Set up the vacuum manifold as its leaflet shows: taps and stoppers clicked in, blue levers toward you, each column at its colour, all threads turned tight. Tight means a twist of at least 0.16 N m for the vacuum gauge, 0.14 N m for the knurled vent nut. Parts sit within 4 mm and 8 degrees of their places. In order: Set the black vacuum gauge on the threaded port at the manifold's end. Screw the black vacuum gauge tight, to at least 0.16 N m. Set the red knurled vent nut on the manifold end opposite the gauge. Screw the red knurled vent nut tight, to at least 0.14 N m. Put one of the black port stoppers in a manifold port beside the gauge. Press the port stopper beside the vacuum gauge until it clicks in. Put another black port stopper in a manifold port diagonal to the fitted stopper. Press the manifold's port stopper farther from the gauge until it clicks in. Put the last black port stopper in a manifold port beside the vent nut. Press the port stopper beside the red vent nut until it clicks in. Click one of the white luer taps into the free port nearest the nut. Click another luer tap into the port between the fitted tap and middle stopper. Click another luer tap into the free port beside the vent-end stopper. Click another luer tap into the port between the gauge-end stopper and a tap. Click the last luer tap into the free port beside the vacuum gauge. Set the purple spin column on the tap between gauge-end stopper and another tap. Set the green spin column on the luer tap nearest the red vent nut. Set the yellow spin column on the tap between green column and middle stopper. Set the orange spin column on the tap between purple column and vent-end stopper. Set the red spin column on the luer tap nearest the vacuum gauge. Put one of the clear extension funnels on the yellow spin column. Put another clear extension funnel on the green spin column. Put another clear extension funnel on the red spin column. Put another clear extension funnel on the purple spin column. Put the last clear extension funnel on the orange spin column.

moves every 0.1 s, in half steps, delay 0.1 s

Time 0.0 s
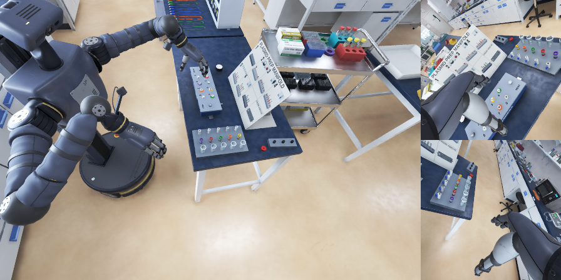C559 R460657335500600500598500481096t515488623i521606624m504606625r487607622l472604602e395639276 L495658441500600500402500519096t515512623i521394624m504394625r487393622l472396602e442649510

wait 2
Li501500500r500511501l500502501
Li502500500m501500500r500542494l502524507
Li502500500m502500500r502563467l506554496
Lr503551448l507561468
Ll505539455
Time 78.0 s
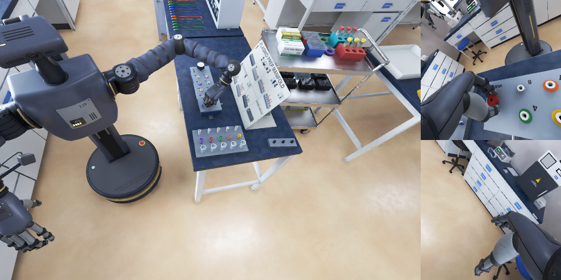C559 R396657269500600500558500419096t515488623i521606624m504606625r487607622l472604602e309639272 L520696427500600500576500566022t516473625i524437626m507435626r490458556l478459551e473649480

L498500501502422499500t500505500i500492500m500495500r500500503l500500503
L498500501500406500500t500502500i500494500r500501503l500501503
L500500500497400500500i500498500r500502507l501502505
L499500498499398498500l500501503
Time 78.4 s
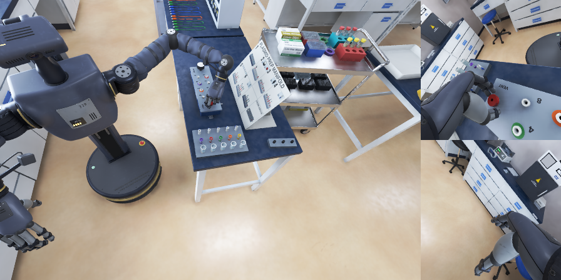C559 R396656270500600500558500419096t515488623i521606624m504606625r487607622l472604602e309639272 L520696427500600501534499594033t515478624i524429625m507430625r490458559l478459553e464646486

L499500498500398500500r500500504l500500503
L500498500500400500500r500500502l500500502e428430515
L500498500499408498500r500500502
L500500500499418498500
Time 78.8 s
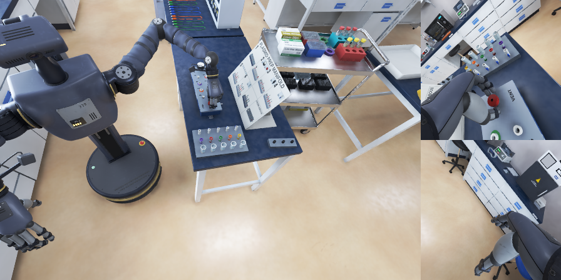C559 R396656270500600500558500419096t515488623i521606624m504606625r487607622l472604602e309639272 L520696427499600501461499592033t515477624i524429625m507430625r490459564l478460557e448636492

L499500498499428498500l501500501
L499500498500442500500
L500500500500452500500
L502500499500456500500l500501501e513408432
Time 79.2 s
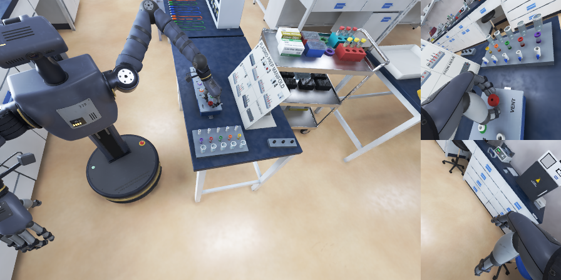C559 R396656270500600500558500419096t515488623i521606624m504606625r487607622l472604602e309639272 L520696427500600501420499560033t515477624i524429625m507430625r490460566l479460559e443615485

L499500498500458500500e512442450
L499502498498452501500e506500498
L500500500497440500500e507552538
L504498502499434498500e518560537
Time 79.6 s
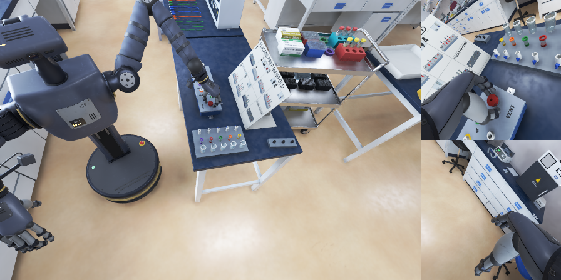C559 R396657269500600500558500419096t515488623i521606624m504606625r487607622l472604602e309639272 L520696427499600501403499525033t515477624i524429625m507430625r490460566l479461560e446607479

L504498502500424497500
L502500499502410499500
L500500497500402500500
L502502499501400502500
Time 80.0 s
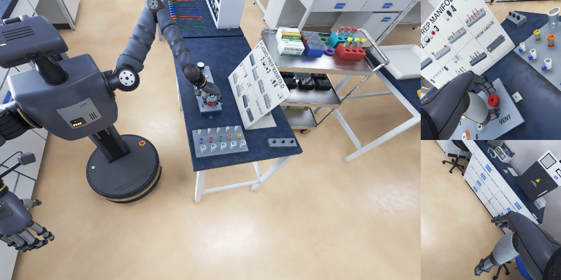C559 R396656270500600500558500419096t515488623i521606624m504606625r487607622l472604602e309639272 L520696427500600500403500475033t515477624i524429625m507430625r490460566l479461560e453612480

L501502502501406502500
L500502503501420502500e566520462
L498502501500446500500
L497500500500476500500
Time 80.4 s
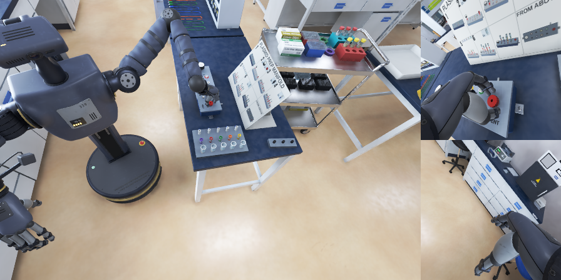C559 R396656270500600500558500419096t515488623i521606624m504606625r487607622l472604602e309639272 L521696427500600500440500420033t515477624i524429625m507430625r490460566l479461560e469617472

hold
hold
hold
hold
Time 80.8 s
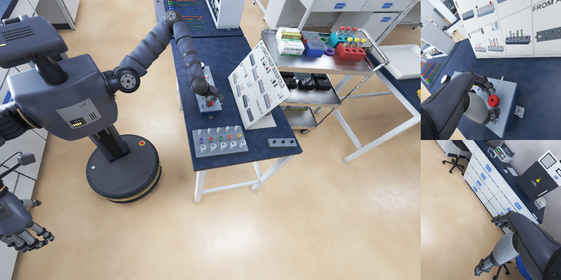C559 R396656270500600500558500419096t515488623i521606624m504606625r487607622l472604602e309639272 L521696427500600500449500414033t515477624i524429625m507430625r490460566l479461560e471618471

hold
L500502500
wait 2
Lm500501500
L500502500t500496500i500505500m500505500
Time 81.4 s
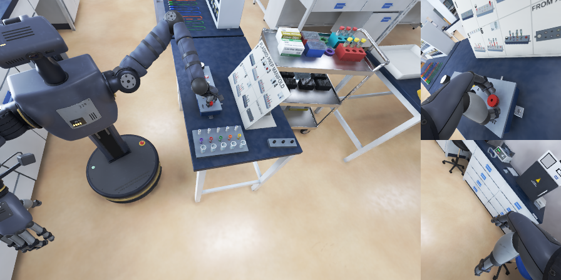C559 R396657269500600500558500419096t515488623i521606624m504606625r487607622l472604602e309639272 L521696427500600500449500414033t515477624i524429625m507430625r490460566l479461560e471618471

hold
Li500505500m500505500
Lt499497500i500505500m500506500
Lt499497500i500505500
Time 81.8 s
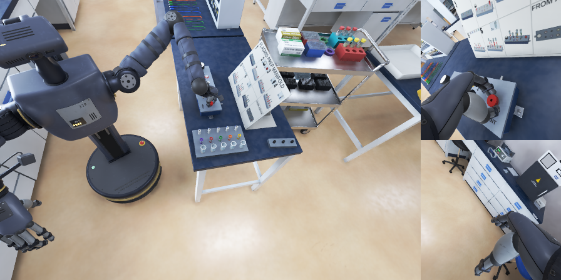C559 R396656270500600500558500419096t515488623i521606624m504606625r487607622l472604602e309639272 L521697427500600500449500414024t516473624i524434625m507435626r490460566l479461560e472618471

L499500498500504500500t500501500i500505500m500500499
L499500498498528501500t500499500i500501500m500503499
L499500498498556501500t500493499i499503499m499506498r500500499l500499499
L499498498500578500500t501486497i499506498m499509497r500500497l501500497
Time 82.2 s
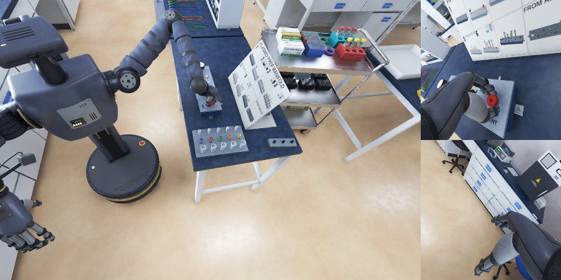C559 R396657270500600500558500419096t515488623i521606624m504606625r487607622l472604602e309639272 L521697427499600500432499427020t515472624i524438626m507436626r490460566l478461559e467616473

L499498498500592500500t501486496i499507498m499509497l501499497
L499500498500600500500t500485495i499507497m500510496r500500497
L497500500499600498500t500484495i499508497m500511496r500500497l501500498
L497498500499592498500m500510496l500500498
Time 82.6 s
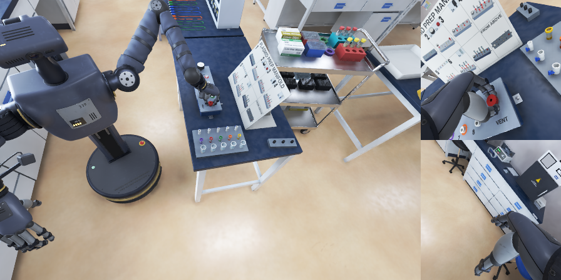C559 R396656270500600500558500419096t515488623i521606624m504606625r487607622l472604602e309639272 L521697427499600501402499479018t517471624i524439625m506437626r490460563l479460556e455612478

L497500500498582501500t499484495r500500497l500500498
L497500500498572501500i498507498r500500497l500500498e480454475
L500498500500558500500e490476487
L501498502500548497500r500499497l500499498e489538531
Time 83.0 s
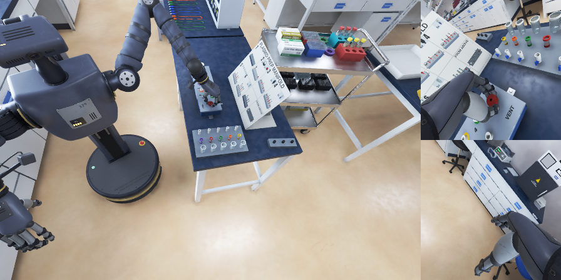C559 R396656270500600500558500419096t515488623i521606624m504606625r487607622l472604602e309639272 L520697427499600501407499537018t516470624i524438625m506437626r490460559l479460554e445606478

L501498502499546498500t499486496i499507498e486584561
L501500502498548501500t498490497i499505499m500508497l500499498
L501500502501558502500t497489497r499499499l500499499
L500498500503570500500t497487496i499506498m500509496
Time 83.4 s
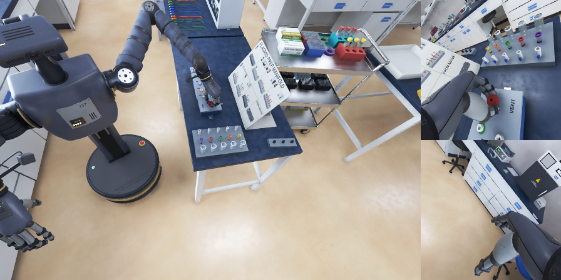C559 R396656270500600500558500419096t515488623i521606624m504606625r487607622l472604602e309639272 L520697427500600500429500571018t517471624i523438625m506437626r490459557l478459551e443624490

L500500500500582500500t497484495i499508497m500510496r500498499
L500500503500592500500
L500498503501598502500i499506498m499510496
L501500502501602502500
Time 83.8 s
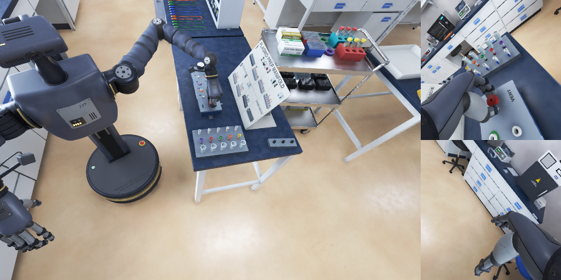C559 R396656270500600500558500419096t515488623i521606624m504606625r487607622l472604602e309639272 L520697427501600500477500597018t516471624i524439625m507437626r490457556l478459551e449640492

L501500502501604502500
L501498502500602500500
L501498502501596502500
L503498500503584500500
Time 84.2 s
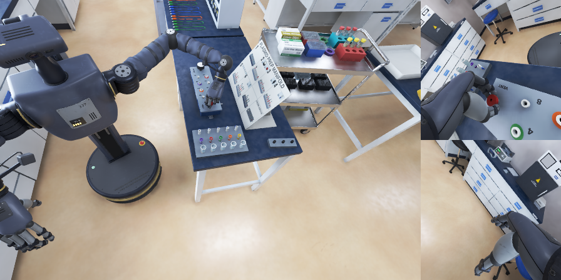C559 R396656270500600500558500419096t515488623i521606624m504606625r487607622l472604602e309639272 L520697427501600499549501587018t516471624i524439625m506437626r490457556l478459551e465647486

L502498499503564500500
L500498500503534500500
hold
hold
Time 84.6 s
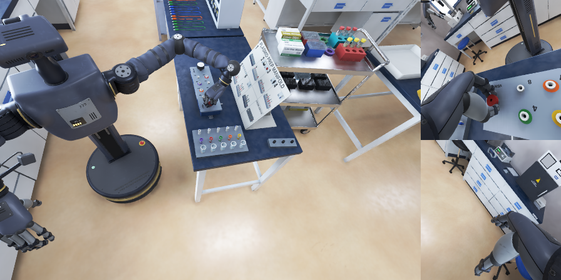C559 R396656270500600500558500419096t515488623i521606624m504606625r487607622l472604602e309639272 L520697427500600499578500563018t516471624i524439625m506437626r490457556l478459551e474649479

Lt497486496i499506498m500509496
L502496499500500500500t499494498i500502499m500504498
Lt500501500i500499500m500499500
L500496500500496500500t500502500i500498500m500498500
L500498500500470500500t500503500i500497500m500497500
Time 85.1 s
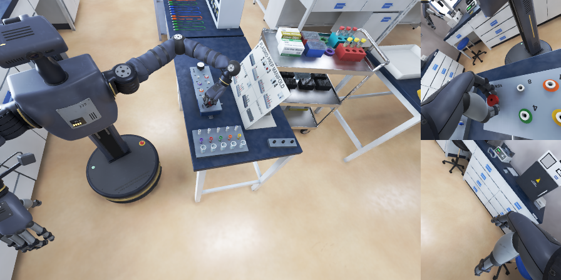C559 R396656270500600500558500419096t515488623i521606624m504606625r487607622l472604602e309639272 L520697427500600499578500563021t516472624i524437625m506436626r490457556l478459551e475649479

L500500500500440500500t500504500i500496500m500497500
L498500501500416500500t499505500i500493500m500494500r500501504l500501501
L498498501500402500500t499503500l501502505
L497500500500396500500r500502507
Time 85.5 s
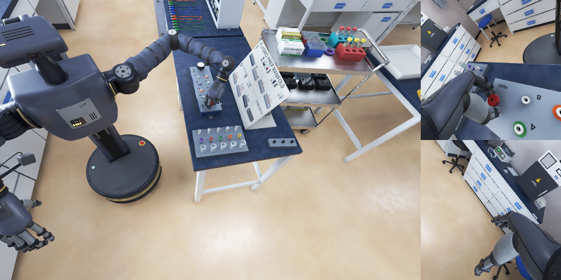C559 R396656270500600500558500419096t515488623i521606624m504606625r487607622l472604602e309639272 L520697427500600500540500592031t516477624i524431625m506431626r490458558l478459552e467647484

L499500498500394500500l500501503
L499500498500394500500r499500503l500500502e418440525
L500498500499396498500r500500502l500500502
L500498500499408498500r500500502
